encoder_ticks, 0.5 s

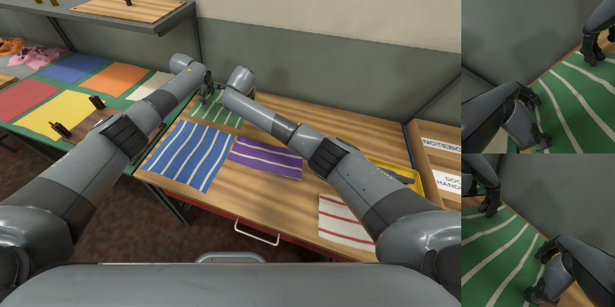R joints 57 17 -52 63 18 -76 72, 731 -55 797, 3 -1 -100, 94 -33 3, 59, tips 17 9 123, 27 85 125, 6 85 125, -13 40 67. L joints 66 19 -47 40 52 -50 9, 798 108 797, 2 0 -100, -94 34 -2, 59, tips 16 -9 124, 27 -85 125, 6 -85 125, -13 -41 67. Torso joints 561. Base. Head 0 55. Camera 121 0 1305, 58 0 -82, 0 -100 0
2693,2238,1458,2770,2250,1184,2864,59,17,9,123,27,85,125,6,85,125,-13,40,67,2795,2265,1515,2509,2640,1484,2153,59,16,-9,124,27,-85,125,6,-85,125,-13,-41,67,561,0,0,2048,2047,2673

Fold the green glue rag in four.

2689,2237,1454,2769,2245,1187,2868,58,17,8,124,27,83,125,6,83,125,-13,40,66,2787,2268,1514,2516,2635,1488,2158,55,17,-10,124,27,-83,125,6,-83,125,-13,-41,67,560,0,0,2048,2048,2673
